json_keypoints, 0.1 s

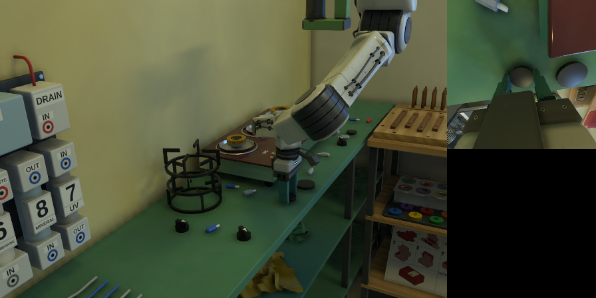R 553 102 18, 0 0 -100, -1 -100 0, 48. Base. Camera 54 1236 658, 50 -79 -37, -86 -52 -6
{"arm": {"points": [553.4, 101.8, 138.2, 553.7, 135.6, 18.2, 553.1, 67.8, 18.2]}, "base": [0.0, 0.0, 0.000]}

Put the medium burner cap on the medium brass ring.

{"arm": {"points": [553.7, 101.5, 151.9, 554.2, 130.0, 31.9, 553.7, 73.1, 31.9]}, "base": [0.1, 0.0, 0.000]}
